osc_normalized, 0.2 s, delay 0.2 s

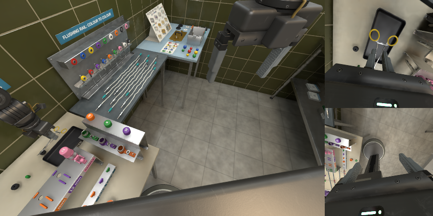R 328 -205 523, 0 0 -100, 0 -100 0, 110. L 464 477 125, 0 0 -100, -34 -94 0, 19. Base. Camera 125 -11 694, 61 -9 -79, -14 -99 0

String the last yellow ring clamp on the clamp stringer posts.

[0.003, 0.005, 0.001, 0.000, 0.000, 0.000, -1.00, -0.005, 0.003, -0.001, 0.000, 0.000, 0.000, 0.72, -0.062, -0.002, 0.092]
